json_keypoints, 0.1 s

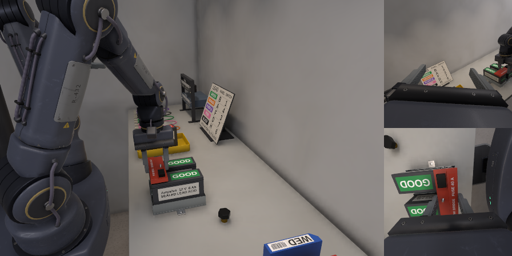R 332 -30 117, 0 0 -100, -99 13 0, 48. L 263 409 412, 88 -48 -7, -46 -80 -39, 110. Camera 209 -689 484, 32 88 -35, 93 -36 -4
{"right": {"points": [331.6, -29.8, 236.6, 365.7, -34.4, 116.7, 298.7, -25.8, 116.4]}, "left": {"points": [157.5, 466.0, 420.0, 232.4, 357.0, 386.4, 292.7, 460.4, 437.1]}}

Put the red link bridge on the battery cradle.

{"right": {"points": [331.7, -29.8, 231.2, 359.0, -33.4, 111.3, 305.5, -26.6, 111.0]}, "left": {"points": [157.2, 465.9, 420.1, 232.2, 356.9, 386.4, 292.5, 460.2, 437.3]}}
